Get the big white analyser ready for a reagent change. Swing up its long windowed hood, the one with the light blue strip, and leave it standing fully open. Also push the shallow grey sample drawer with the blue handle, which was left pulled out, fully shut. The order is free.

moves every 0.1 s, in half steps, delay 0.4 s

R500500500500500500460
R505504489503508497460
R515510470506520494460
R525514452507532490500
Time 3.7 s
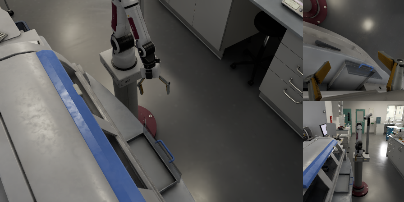C554 R506838512518592466595475482144

R529516444510540487500
R527518443508542486460
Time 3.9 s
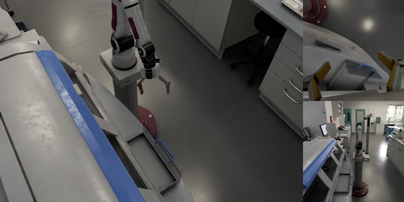C554 R506838512518592466595474481144

R526520444508542486460
R523520447508542486460
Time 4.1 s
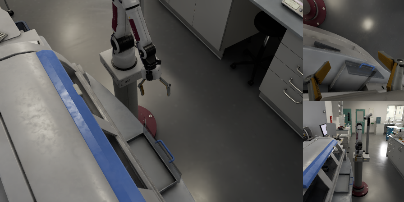C554 R508839508517593467592473472133

R520520450508542486460
R518520453508544486460
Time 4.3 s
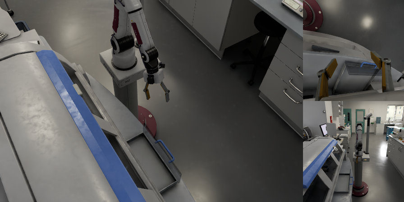C554 R511841503517593467586470459093

R519520454507544487460
R518520456507542487500
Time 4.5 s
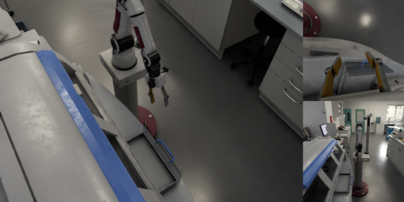C554 R513843498517593468579468448054

R518520459507542487500
R516520460508542486500
